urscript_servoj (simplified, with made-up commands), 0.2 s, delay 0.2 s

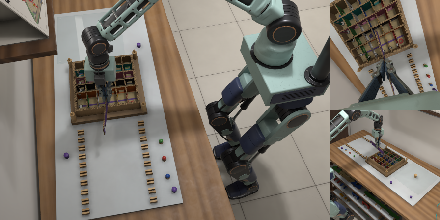R joints 17 51 26 77 -24 57 -65, 631 -17 137, 1 0 -100, -98 21 -1, 3. Torso joints 383. Base. Camera 602 793 1231, -12 -54 -83, -97 22 0
servoj([0.2965, 0.8957, 0.4492, 1.3367, -0.4181, 0.9917, -1.1269])
rq_move(250)
set_torso([0.383])
set_base([0.000, 0.000, 0.0000])

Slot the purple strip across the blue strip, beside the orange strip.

servoj([0.2613, 0.8544, 0.3264, 1.3728, -0.3007, 0.9530, -0.6818])
rq_move(255)
set_base([0.000, 0.000, -0.0001])
